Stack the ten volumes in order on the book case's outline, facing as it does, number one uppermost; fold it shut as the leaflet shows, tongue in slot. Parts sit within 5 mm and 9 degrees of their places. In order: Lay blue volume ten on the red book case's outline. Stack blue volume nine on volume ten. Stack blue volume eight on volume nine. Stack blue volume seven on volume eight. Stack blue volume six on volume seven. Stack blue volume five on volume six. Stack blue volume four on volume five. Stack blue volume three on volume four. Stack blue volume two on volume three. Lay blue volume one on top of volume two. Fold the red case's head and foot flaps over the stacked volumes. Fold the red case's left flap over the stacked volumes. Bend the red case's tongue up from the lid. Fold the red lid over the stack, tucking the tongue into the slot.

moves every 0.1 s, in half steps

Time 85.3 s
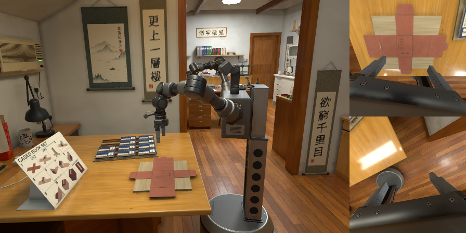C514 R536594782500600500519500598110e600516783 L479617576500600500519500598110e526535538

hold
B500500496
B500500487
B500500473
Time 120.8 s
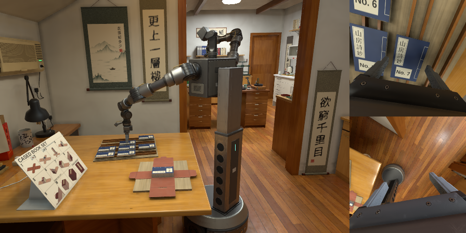C514 R589533842500600500572500569110e642455806 L401663700497600499485500599098e435562659

hold
L500510500
L503522499
L503526499
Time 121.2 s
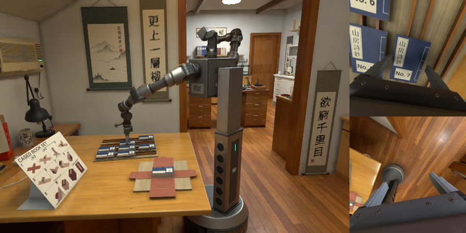C514 R589533842500600500572500569110e642455806 L401666700497600499485500599098e435563660

L500524500501500503500
hold
hold
L500500500
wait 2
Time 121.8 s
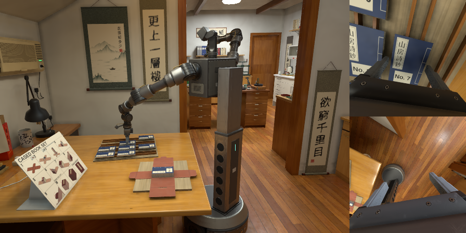C514 R589533842500600500572500569110e642455806 L401668700496600500485500599098e436565661

L500500500500500500484
hold
hold
hold
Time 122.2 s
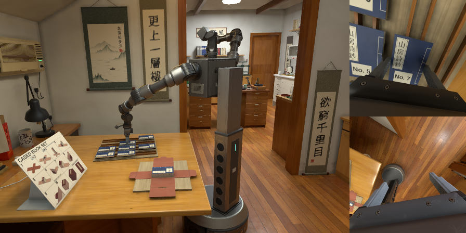C514 R589533842500600500572500569110e642455806 L401668700496600500485500599085e436565661

L501488498
L502470497
L512462477
L531470446500502500500
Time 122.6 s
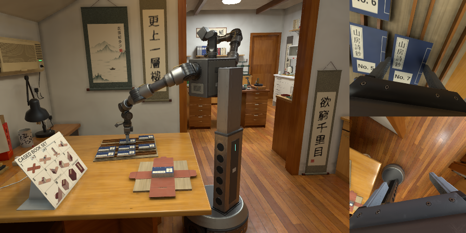C514 R589533842500600500572500569110e642455806 L402664698495600500485500599085e435563656

L549482420
L557488408500502500500e505476393
L560492403500502500500e510472396
L562494404501504498500e515468399
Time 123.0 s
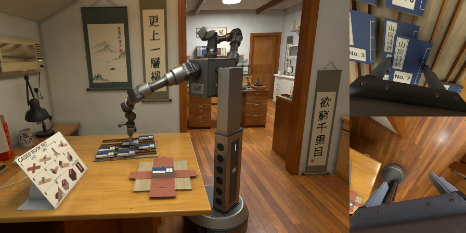C514 R589533842500600500572500569110e642455806 L413661680495600499487500599085e436558634

L562494404
L560494403500502500500
L559494405500502500500
L560494403
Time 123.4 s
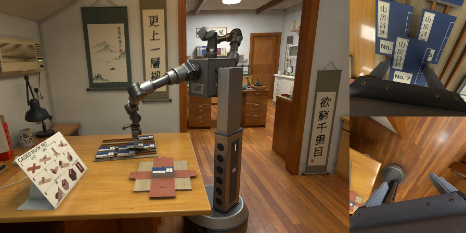C514 R589533842500600500572500569110e642455806 L424660663495600499488500599085e441551615

L560494403501504498500
L559494405
L562494404498504499500
L561494406
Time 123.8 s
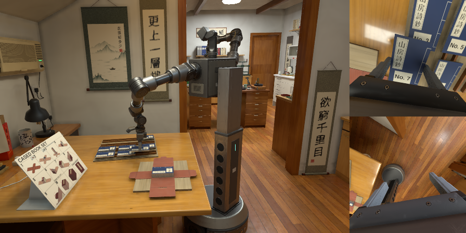C514 R589533842500600500572500569110e642455806 L438659640495600500491500600085e447541601

L561494406500502500500
L560494403500502500500
L560494403501504498500
L560494403
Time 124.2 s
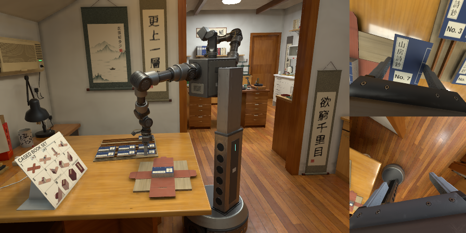C514 R589533842500600500572500569110e642455806 L450657621496600500493500600085e452531593

L559494405500502500500
L560496403500502500500
L560500403
L560504403500502500500
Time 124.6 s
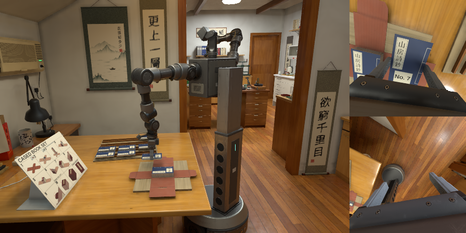C514 R589533842500600500572500569110e642455806 L463657601496600500494500600085e454526590

L559506405
L559510407500502500500
L556512410
L552514419
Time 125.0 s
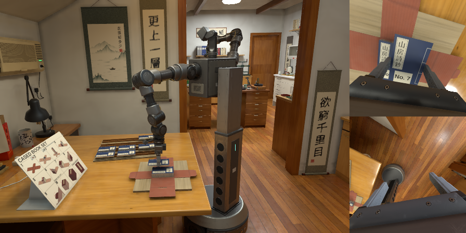C514 R589533842500600500572500569110e642455806 L475659581496600500496500600085e456531589

L539518437
L521526466
L508524486
hold
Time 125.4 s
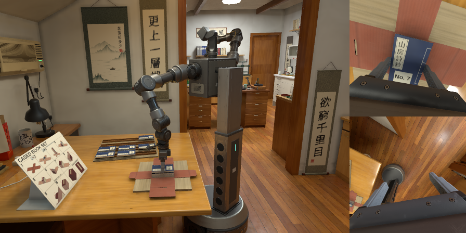C514 R589533842500600500572500569110e642455806 L480663573496600500496500600085e457539588

hold
hold
hold
L500500500500502500513
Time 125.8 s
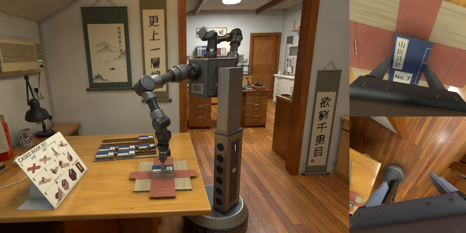C514 R589533842500600500572500569110e642455806 L480664573496600500496500600085e457539588

hold
hold
hold
L499496502
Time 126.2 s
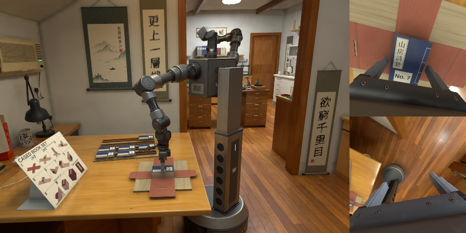C514 R589533842500600500572500569110e642455806 L480664572496600500496500600098e457539588

L498480503500498500500
L492464509
L464466532501498503500
L435478556501498506500
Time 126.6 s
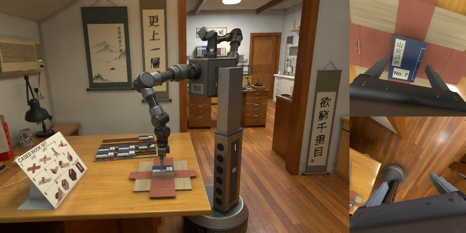C514 R589533842500600500572500569110e642455806 L479659574496600500496500600098e456532588

L418488572500498507500
L411492576499498506500
L410496578499498506500
L409498575500496504500
